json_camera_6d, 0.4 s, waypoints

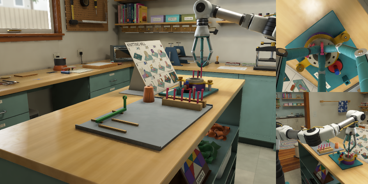R 339 -143 1344, 3 98 20, -23 20 -95, 3, tips 0 -8 199, 8 4 199, -7 4 199. Camera 311, -1 -97 -23
{"arm": {"position": [0.339, -0.143, 1.344], "rotation": [0.972, 0.015, -0.235, -0.233, 0.202, -0.951], "gripper": 0.003, "thumb": [0.000, -0.008, 0.199], "index": [0.008, 0.004, 0.199], "middle": [-0.007, 0.004, 0.199]}}

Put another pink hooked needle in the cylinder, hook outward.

{"arm": {"position": [0.340, -0.139, 1.344], "rotation": [0.983, 0.013, -0.184, -0.182, 0.217, -0.959], "gripper": 0.000, "thumb": [0.000, -0.001, 0.197], "index": [0.000, -0.001, 0.196], "middle": [0.001, -0.001, 0.196]}}
